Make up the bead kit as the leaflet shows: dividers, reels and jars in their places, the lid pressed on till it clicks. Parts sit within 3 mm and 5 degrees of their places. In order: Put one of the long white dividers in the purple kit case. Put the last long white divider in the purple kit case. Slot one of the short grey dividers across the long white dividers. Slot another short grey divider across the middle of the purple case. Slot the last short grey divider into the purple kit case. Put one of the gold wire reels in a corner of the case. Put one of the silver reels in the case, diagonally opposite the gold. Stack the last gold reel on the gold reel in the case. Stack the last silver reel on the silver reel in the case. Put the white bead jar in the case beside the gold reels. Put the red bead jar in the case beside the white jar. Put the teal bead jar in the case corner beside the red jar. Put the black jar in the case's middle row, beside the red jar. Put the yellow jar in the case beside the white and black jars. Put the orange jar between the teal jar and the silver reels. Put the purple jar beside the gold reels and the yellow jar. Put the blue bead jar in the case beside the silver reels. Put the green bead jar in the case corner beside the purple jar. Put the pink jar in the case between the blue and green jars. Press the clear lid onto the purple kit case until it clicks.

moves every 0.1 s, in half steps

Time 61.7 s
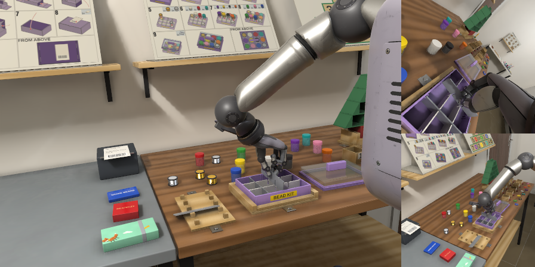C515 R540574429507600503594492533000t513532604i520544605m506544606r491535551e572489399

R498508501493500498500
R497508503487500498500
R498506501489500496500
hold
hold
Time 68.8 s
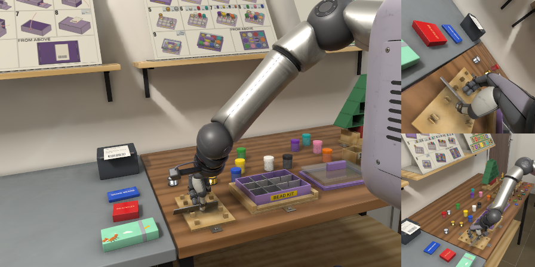C515 R495584413500600500469500595024t513522604i520558605m506559605r492534553e560491393

R498482504i500501500m500499500
R493484504t500502500i500499500m500498500r500501500
R490484504t500504500i500495500m500495500r500500501
R486488499t500504500i500496500e501504502
R485492495t500503500i500496500m500496500e496506498
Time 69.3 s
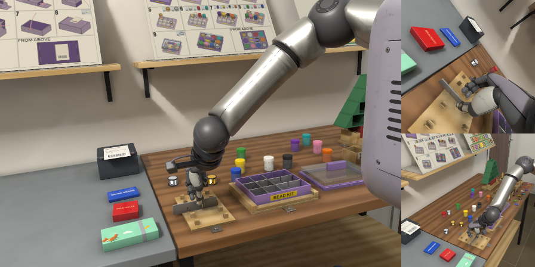C515 R493581413500600500469500595017t513525604i520555605m506553605r492534555e561490393

R488496495i500499500m500499500
R490498495t500503499i500498499m500498499r500501498
R495498497t500501500i500499500m500499500r500501500
Rt500503500i500499500m500498500r500500499
Rt500502500r500500498
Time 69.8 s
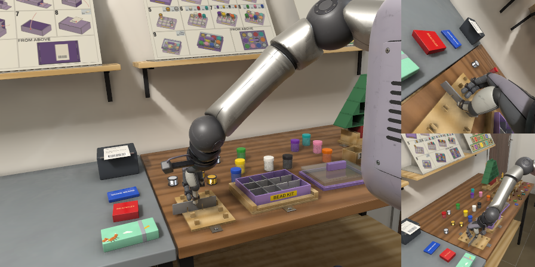C515 R492581413500600500469500595012t513528604i520553605m506551605r492534555e560491392

Rt500500501i500499500m500501500r500500501
Rm500501500
hold
R500500497t500506500i500496500m500495500
R500500494
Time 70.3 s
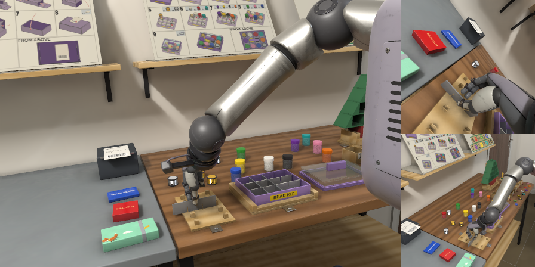C515 R492581413500600500469500595008t513530605i520550605m506550605r492534556e560491392

Rt500507499i500496500m500495500
R500498494t500506499i500496500m500495500
Rt500504500i500496500m500495500
Rt500499500i500495500m500499500
Rt500503499i500499500m499498499
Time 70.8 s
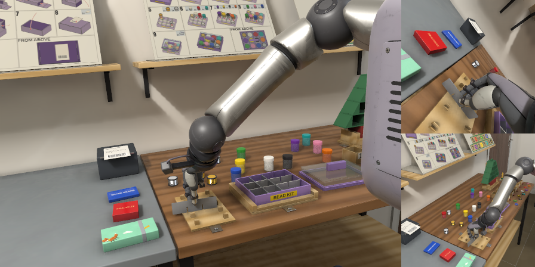C515 R492581412500600500469500595000t513533605i520545606m506545606r492534556e560491392

Rt500506497i499500499r500500498
R502496499t500508498i499499499m499497499
R502478499r500500497
R503458500500502500500t500505499
R508438503500510500500m500496498r500500498
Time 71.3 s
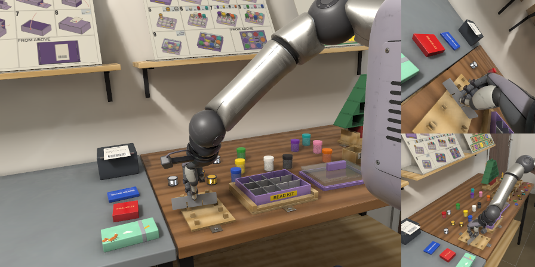C515 R492577412500600500470500595000t513535605i520547605m505545606r492534553e560489392

R518430505500520500500
R533440511500526500500
R547456514500530500500e531468508
R549476516500536500500
R544486514500542500500
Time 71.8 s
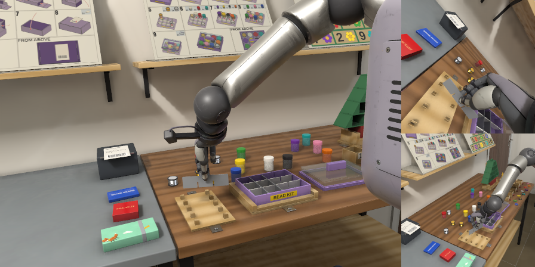C515 R500567415499600500490500600000t513534605i520547605m505545606r492534552e565481393

R539492514500546500500
R542494514499548498500
R549496516499548498500
R560498519500548500500e516500510
R567500521500548500500e526500514
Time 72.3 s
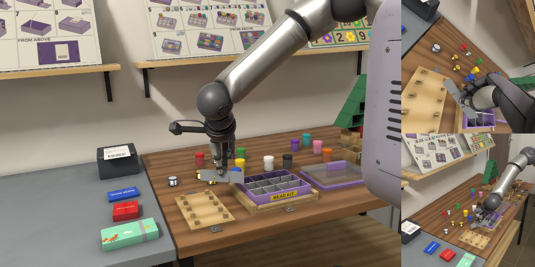C515 R510566419499600500525500597000t513534605i520547605m505545606r492534552e567480393

R571500523500548500500
R571500523499548498500
R572498524500548497500
R572498524500550497500
R572498524502550499500e532500515
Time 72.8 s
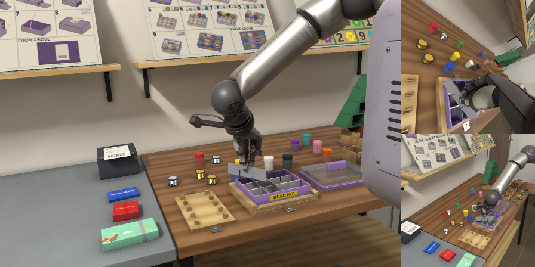C515 R525566424500600500557500582000t513534605i520547605m505545606r492534552e573479396

R571500523500550500500
R568500523500548500500
R561500521500548500500
R553500518500548500500
R543500513500548500500
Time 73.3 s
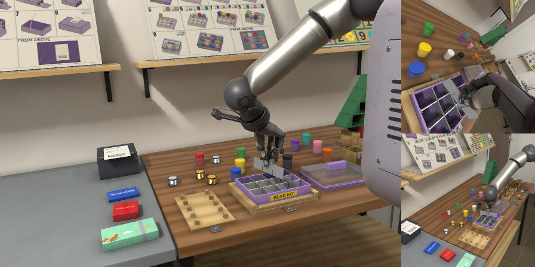C515 R539567428499600500582501557000t513534605i520547605m505545606r492534552e579480398

R539504511499546498500e512518511
R543510513500540497500e519518513
R549516516500530497500
R544524514502524499500
R529530509500518500500
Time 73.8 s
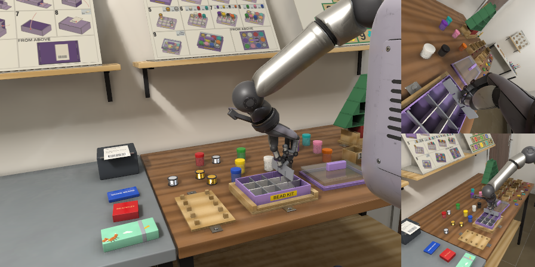C515 R548570431500600500594500535000t513534605i520547605m505545606r492534552e583483401

R513524502500512500500
R503512500500506500500
R500502497
Ri500497499m500497499r500500499
hold
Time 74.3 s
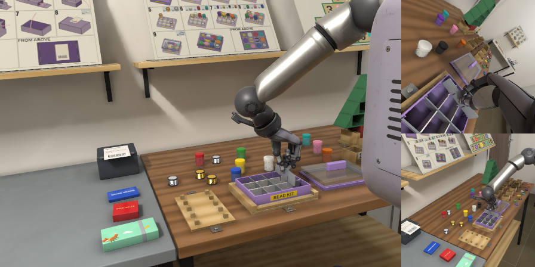C515 R549572432500600500595500531000t513534605i520546605m505545606r492534551e583485401

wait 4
R499498498
R497498497
hold
hold
hold
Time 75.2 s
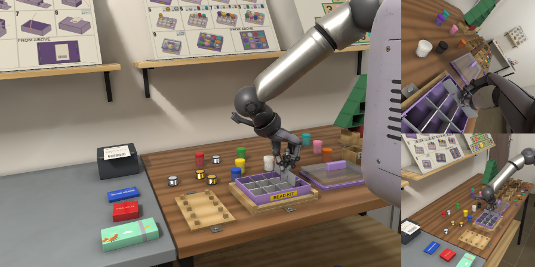C515 R549572431500600500595500531000t513534605i520546605m505545606r492534551e582485401

hold
R499498498503498497500
R499496498508494493500
R496496498511492491500
R496496498511492491500
R496496498511492491500
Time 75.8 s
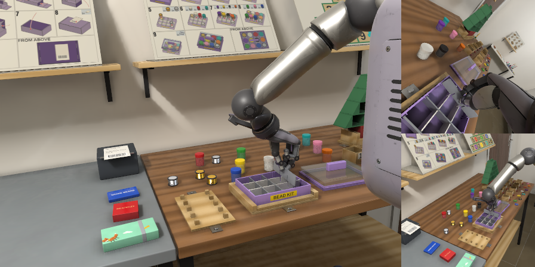C515 R548572432504600505594494535000t513534605i520546605m505545606r492534551e580484401

R497496500511492491500
R497496497
hold
hold
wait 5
R502500499499500498500
